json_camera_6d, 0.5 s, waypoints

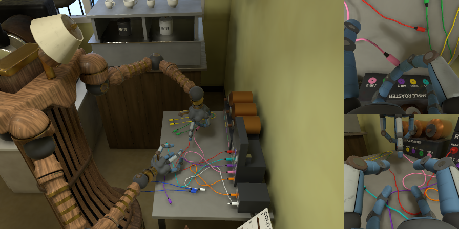R 23 227 1652, 68 -46 58, 53 85 5, 75, tips 0 -48 178, 47 0 179, 0 47 179, -48 0 179. L 177 71 1776, 15 67 73, -81 -34 48, 0, tips 0 8 161, 116 0 177, 0 -8 161, -116 0 177. Base. Camera 1328, -5 -77 -64
{"right": {"position": [0.023, 0.227, 1.652], "rotation": [0.511, -0.268, -0.816, 0.526, 0.849, 0.051], "gripper": 0.075, "thumb": [0.000, -0.048, 0.178], "index": [0.047, 0.000, 0.179], "middle": [0.000, 0.047, 0.179], "ring": [-0.048, 0.000, 0.179]}, "left": {"position": [0.177, 0.071, 1.776], "rotation": [-0.569, 0.663, -0.486, -0.808, -0.343, 0.479], "gripper": 0.000, "thumb": [0.000, 0.008, 0.161], "index": [0.116, 0.000, 0.177], "middle": [0.000, -0.008, 0.161], "ring": [-0.116, 0.000, 0.177]}, "base": [0.000, 0.000, 0.000]}

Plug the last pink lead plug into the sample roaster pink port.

{"right": {"position": [0.023, 0.227, 1.651], "rotation": [0.511, -0.269, -0.816, 0.526, 0.849, 0.050], "gripper": 0.075, "thumb": [0.000, -0.048, 0.178], "index": [0.047, 0.000, 0.179], "middle": [0.000, 0.047, 0.179], "ring": [-0.047, 0.000, 0.179]}, "left": {"position": [0.145, 0.105, 1.729], "rotation": [-0.650, 0.648, -0.398, -0.737, -0.406, 0.541], "gripper": 0.000, "thumb": [0.000, -0.009, 0.144], "index": [0.119, 0.000, 0.175], "middle": [0.000, 0.019, 0.133], "ring": [-0.120, 0.000, 0.175]}, "base": [0.000, 0.000, 0.000]}
